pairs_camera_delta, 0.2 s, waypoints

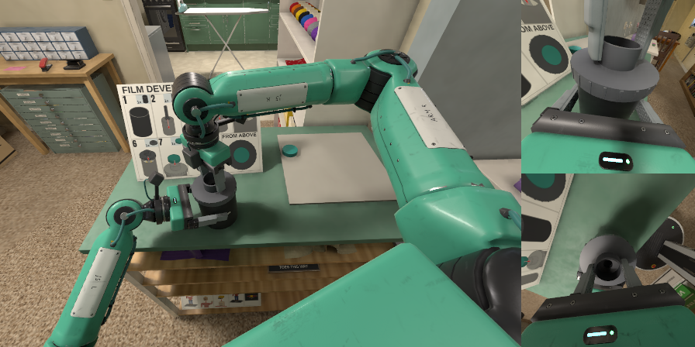R -116 17 519, 0 71 71, 74 48 -48, 49. L -118 75 577, 89 -9 45, 39 66 -64, 98. Camera 1367, 0 -70 -71

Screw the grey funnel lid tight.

R: position x=+0 y=+0 z=+0 rotation rx=-0.1 ry=+0.4 rz=+0.3 grip=+15 | L: position x=+0 y=+0 z=+1 rotation rx=+0.0 ry=-0.5 rz=-0.2 grip=-12
